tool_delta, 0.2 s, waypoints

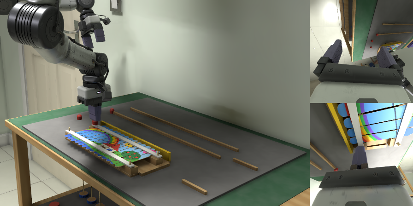R -188 426 1242, 0 100 0, -75 0 -66, 0. L -250 257 1703, 26 92 -31, 58 -40 -71, 94. Base. Camera 492, 0 29 96, 100 -1 0

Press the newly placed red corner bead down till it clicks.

R500500509500500500500 L501500500501500500500 B500500500
